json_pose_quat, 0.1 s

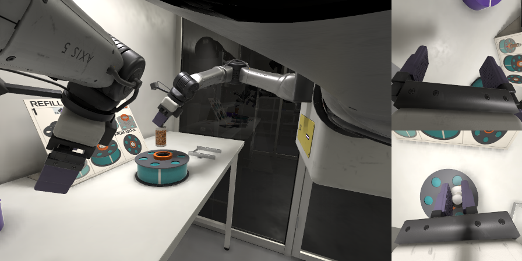R 565 -98 194, 57 16 -81, 27 -96 1, 19. L 466 321 190, 53 11 -84, 68 -65 34, 94. Base. Camera 160 498 304, 38 -90 -19, -92 -39 4
{"right": {"position": [0.565, -0.098, 0.194], "rotation": [0.039, -0.941, -0.132, -0.308], "gripper": 0.019}, "left": {"position": [0.466, 0.321, 0.190], "rotation": [0.066, 0.865, 0.415, 0.273], "gripper": 0.094}, "base": [0.000, 0.000, 0.000]}

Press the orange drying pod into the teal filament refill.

{"right": {"position": [0.539, -0.066, 0.190], "rotation": [0.047, -0.938, -0.157, -0.307], "gripper": 0.000}}
